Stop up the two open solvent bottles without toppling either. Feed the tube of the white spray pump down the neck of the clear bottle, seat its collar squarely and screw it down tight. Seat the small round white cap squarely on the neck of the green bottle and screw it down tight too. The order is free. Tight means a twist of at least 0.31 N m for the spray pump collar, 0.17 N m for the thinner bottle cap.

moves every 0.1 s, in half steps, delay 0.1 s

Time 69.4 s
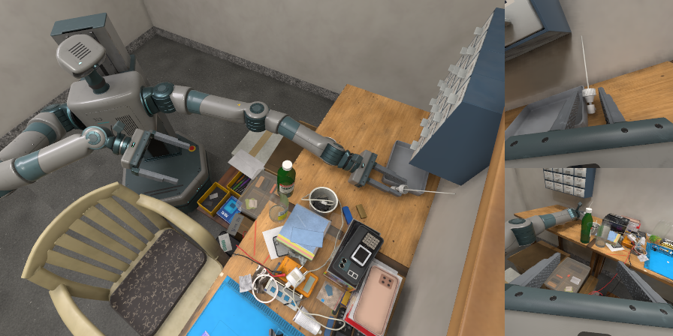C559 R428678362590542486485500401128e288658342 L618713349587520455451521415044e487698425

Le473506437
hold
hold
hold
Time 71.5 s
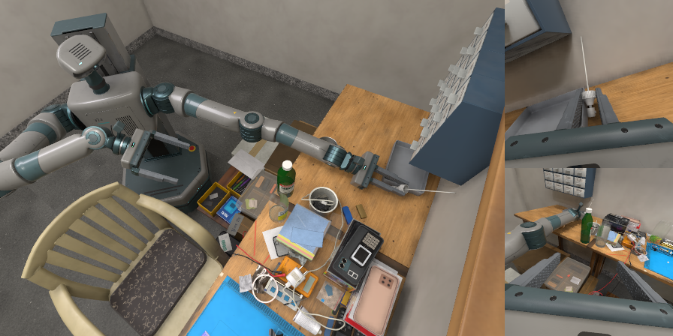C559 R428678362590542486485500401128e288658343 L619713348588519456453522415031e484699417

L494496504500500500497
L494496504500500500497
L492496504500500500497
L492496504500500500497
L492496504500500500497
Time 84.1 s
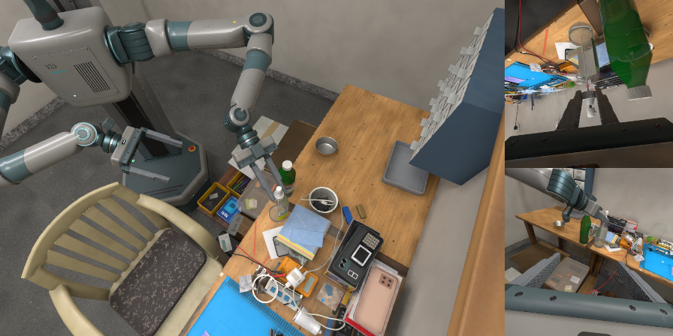C559 R423673361590542486485500401128e285645335 L507681330545550426586500551031e495628462

hold
L498502502
hold
hold
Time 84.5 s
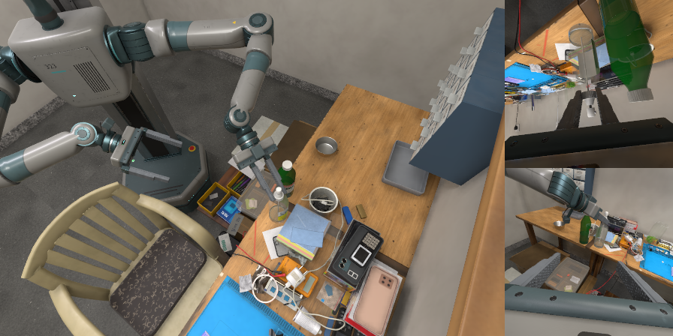C559 R423673361590542486485500401128e285645335 L507681330545549425586500551031e495628462

L498502502502500500521
hold
hold
hold
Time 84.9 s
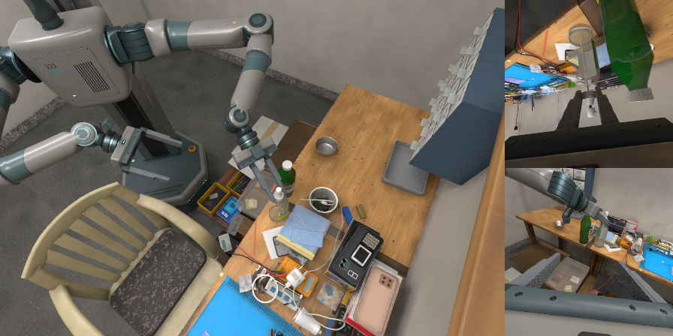C559 R423673361590542486485500401128e285645335 L506681330545549426586499551031e495628461

hold
hold
hold
L498494502
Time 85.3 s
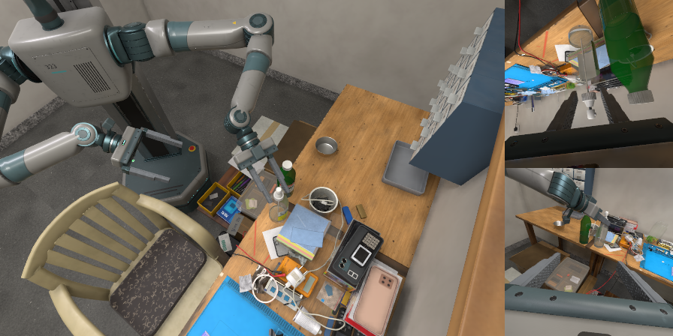C559 R423673361590542486485500401128e285645335 L507682330545550426586499551052e495628461

hold
hold
L498492502
L494482506
L491470512
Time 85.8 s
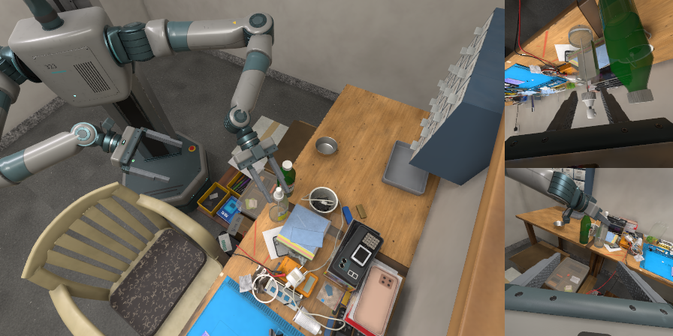C559 R423673361590542486485500401128e285645335 L507681331545550426586499551052e495628462

L487458517
L487452519498498502500
L491460514491488518500
L493476510484476537500
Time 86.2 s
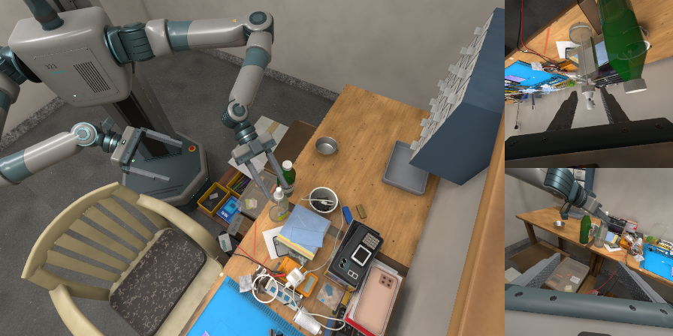C559 R423673361590542486485500401128e285645335 L505674333545550426585502553052e495628465

L496486506481462555500
L496492504481454567500
L496490504482448577500
L494490506482442583500
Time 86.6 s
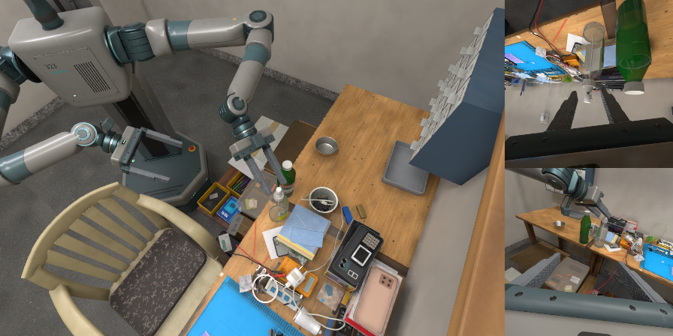C559 R423673361590542486485500401128e285645335 L505673334544556430568531567052e495627463

L494488508482432587500e499480472
L492488508484426587500e496474464
L492488508484418589500
L492488508484412587500
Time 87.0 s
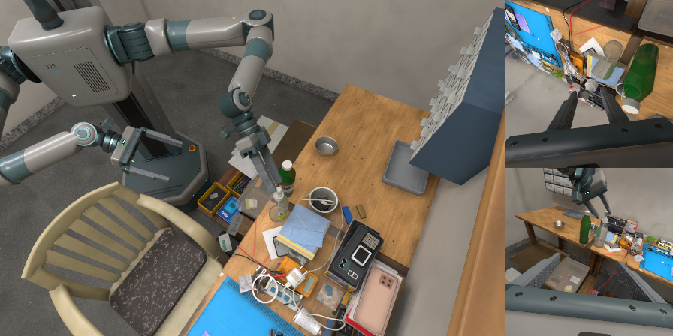C559 R423673361590542486485500401128e285645335 L504672335537571440508562578052e494623459

L492486508484402587500
L492486508486396585500
L492486508486390583500
L493486510488384579500
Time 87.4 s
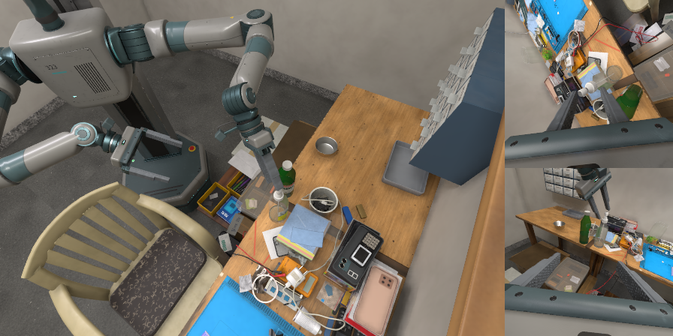C559 R423673361590542486485500401128e285645335 L504670336530582451445557561052e493620452

L493486510492380575500e489472444
L493486510495376570500
L490484508497372564500
L491484510499368560500
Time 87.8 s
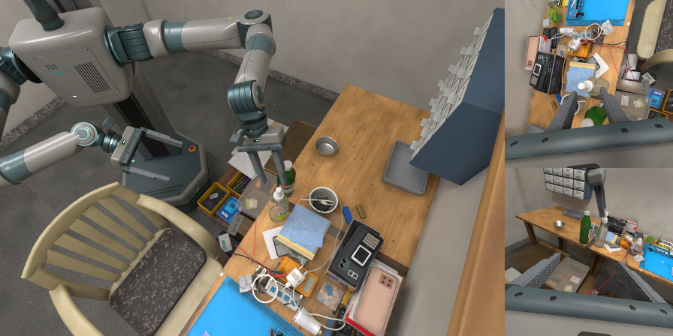C559 R423673361590542486485500401128e285645335 L503668337520592467402519495052e492616444

L493484510503366554500
L493484510506366548500e481478437
L493484510510366544500e479476435
L493484510514366537500e475474433
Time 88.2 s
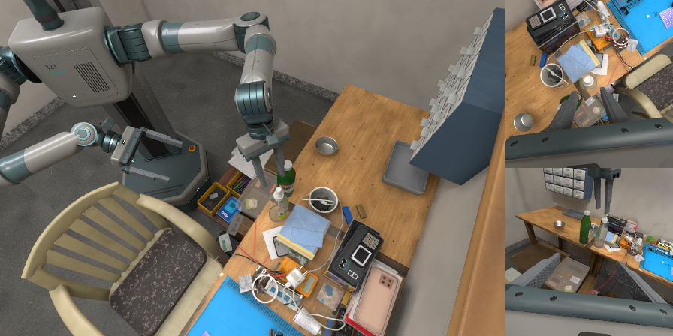C559 R423673361590542486485500401128e285645335 L502666339511598482431494428052e489613435

L492484508516368531500
L494484504517372525500
L500484496515376519500
L505488488511380513500
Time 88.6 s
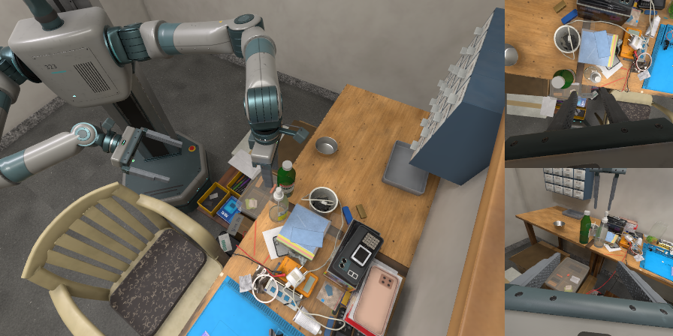C559 R423673361590542486485500401128e285645335 L501664339503600494490495401052e485610425

L511490477506386508500
L514492469504392502500
L516494467502398500500
L516496469500404498500
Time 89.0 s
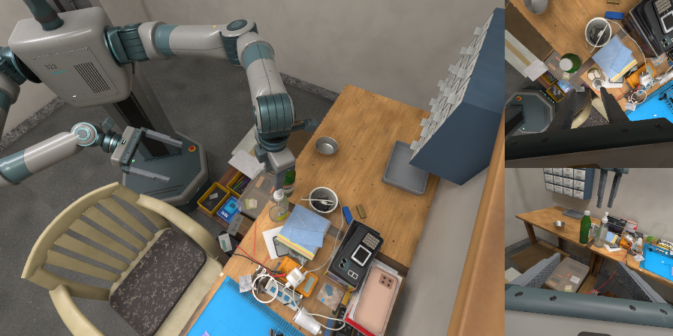C559 R423673361590542486485500401128e286645335 L504663335500600500559500419052e481609416

L513496477500414498500e474492457
L509496484500424498500
L504494492500448500500
hold
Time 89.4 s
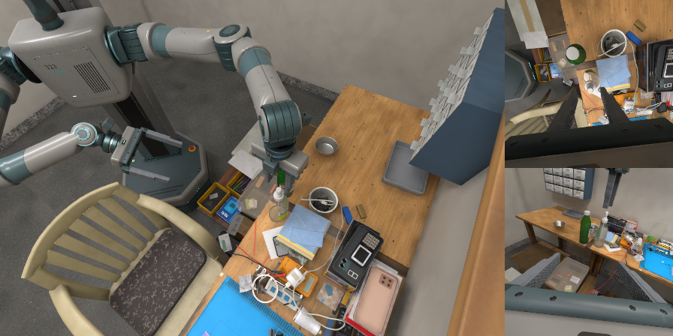C559 R423673361590542486485500401128e286645335 L506663331500600500586500449052e477607411

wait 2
L496498502
hold
L496500502
L496506502
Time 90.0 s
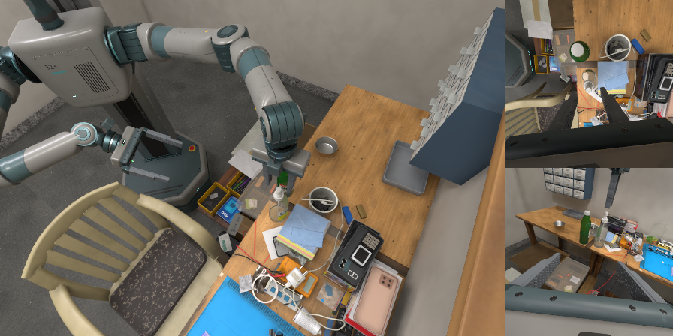C559 R423673361590542486485500401128e286645335 L506663331500600500590500456052e477607411

L496518502
L496532502
L498544504
L498554504
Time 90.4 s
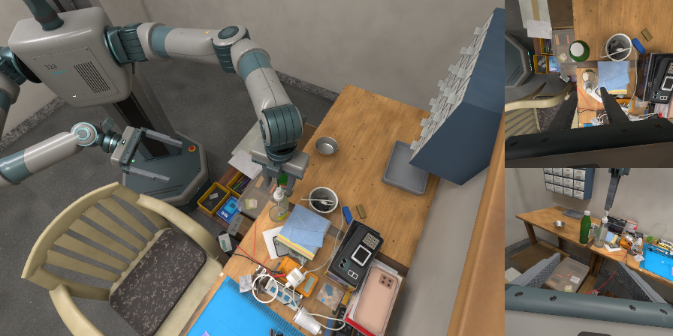C559 R423673361590542486485500401128e286645335 L506668331500600500590500456052e478609411

L498558504
L496556502
L496548502
L496538502
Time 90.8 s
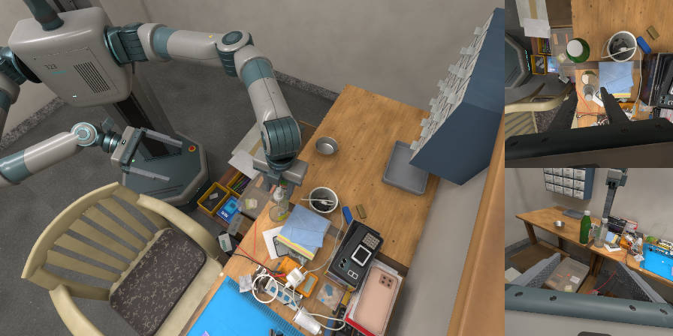C559 R423673361590542486485500401128e286645335 L506677331500600500590500456052e480614412

L496526502
L498518502
hold
hold
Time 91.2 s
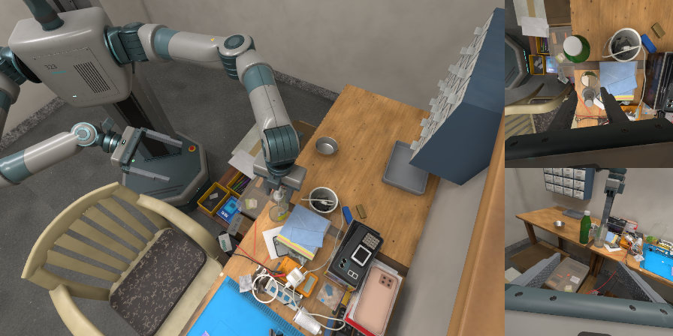C559 R423673361590542486485500401128e286645335 L506682331500600500590500456052e480616413

hold
hold
hold
L496498502500500498460
L496498502500500498460
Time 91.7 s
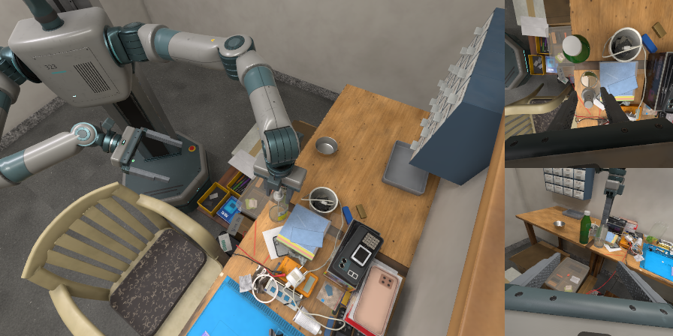C559 R423673361590542486485500401128e286645335 L506682331500600500590500456031e480616413

L496498502500500500469
hold
hold
hold
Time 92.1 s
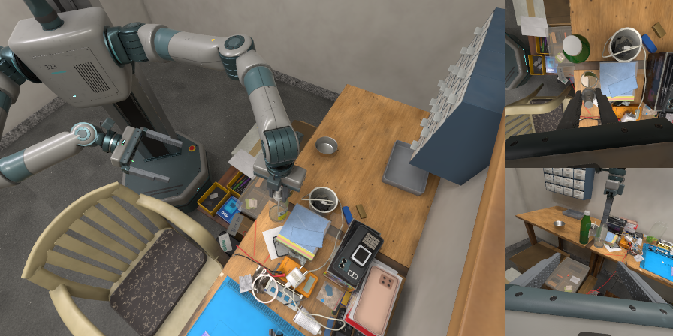C559 R423673361590542486485500401128e286645335 L506682331500600500590500456031e480616413

R504500502 L496502502
R512502501 L498506502500508500500
R528508501 L498506502500544500500
R540512498 L498506502500588500500
